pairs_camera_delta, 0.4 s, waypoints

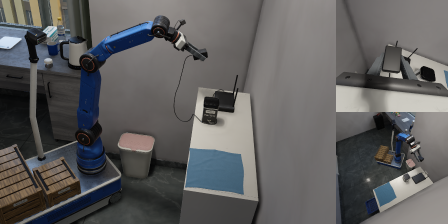R 180 -297 1830, 80 48 37, 8 53 -85, 49. Camera 2121, 6 -81 -59

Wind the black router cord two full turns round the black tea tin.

position x=+99 y=+74 z=-58 rotation rx=-0.7 ry=+6.1 rz=+0.1 grip=-10
